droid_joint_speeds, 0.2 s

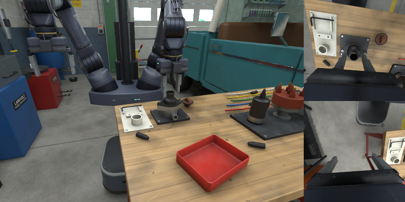R joints -18 14 -13 88 -17 80 0, 446 -243 1037, 0 0 -100, -16 99 0, 110. L joints -26 27 -22 89 -11 68 22, 484 191 962, 0 0 -100, -21 98 0, 48. Torso joints 447. Base. Camera 1081 47 1187, -91 10 -41, 11 99 0

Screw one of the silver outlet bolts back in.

[0.00, 0.00, 0.00, 0.00, 0.00, 0.00, 0.00, 0.00, -0.11, -0.11, -0.26, -0.10, 0.08, 0.19, 0.94, 0.86, 0.000, 0.000, 0.000, 0.00]
